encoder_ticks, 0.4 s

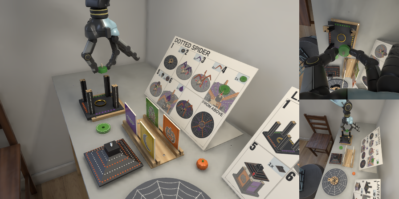R joints -28 49 -14 83 14 47 27, 804 252 184, 4 0 -100, 95 -30 4, 30, tips 0 -44 176, 30 123 159, 0 10 176, -30 125 157. Torso joints 599. Base. Camera 316 -330 479, 69 51 -52, 61 -79 3
1726,2611,1883,2996,2204,2579,2358,30,0,-44,176,30,123,159,0,10,176,-30,125,157,599,0,0,2048

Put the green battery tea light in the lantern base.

1710,2655,1881,3030,2227,2515,2419,16,0,-30,173,30,126,156,0,-6,168,-30,124,157,599,0,0,2048
